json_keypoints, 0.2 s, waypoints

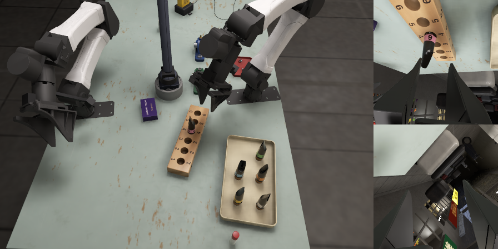R 271 -307 137, 90 1 -43, 26 79 56, 75. L 185 106 121, 37 -46 -81, 79 62 0, 40. Camera 722 -33 771, -59 8 -81, 13 99 1
{"right": {"points": [163.3, -308.0, 189.1, 259.0, -344.6, 110.5, 283.9, -269.7, 163.5]}, "left": {"points": [141.0, 161.1, 217.6, 208.4, 124.3, 120.7, 161.3, 87.4, 120.4]}}

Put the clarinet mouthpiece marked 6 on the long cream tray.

{"right": {"points": [163.3, -308.0, 189.1, 259.0, -344.5, 110.5, 283.8, -269.7, 163.5]}, "left": {"points": [137.8, 144.1, 210.7, 205.3, 107.3, 113.8, 158.2, 70.4, 113.5]}}
